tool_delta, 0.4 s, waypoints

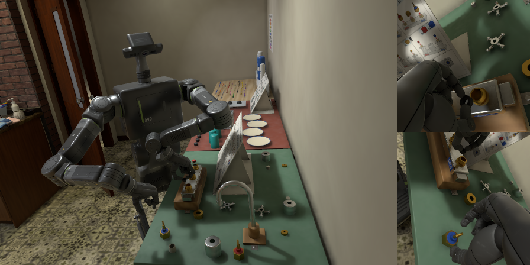R -257 615 850, 0 100 0, 74 0 67, 21, tips 15 22 124, 15 73 126, 6 44 74, -10 40 66, -22 39 59. L -134 637 1067, 0 100 0, -99 0 -16, 6, tips 18 -32 107, 18 -60 108, 6 -45 63, -10 -42 56, -22 -42 51. Base. Camera 747, -4 36 93, 99 11 0

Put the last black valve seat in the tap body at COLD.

R500500500t500500500i500499499m500500500r500500500l500500500 L515487502500500525494t500494497i501506497m500501500r500500500l501500500 B500500500
